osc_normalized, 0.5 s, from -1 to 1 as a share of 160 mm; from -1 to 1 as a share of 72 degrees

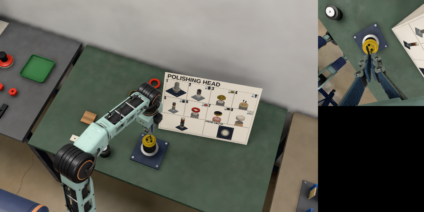R 465 -124 237, -1 1 -100, 92 -39 -1, 3. Base. Camera -153 -289 1614, 47 10 -88, 20 -98 0

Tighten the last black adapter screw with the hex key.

[0.002, -0.002, -0.095, 0.000, 0.000, -0.003, 1.00, 0.000, 0.000, 0.000]
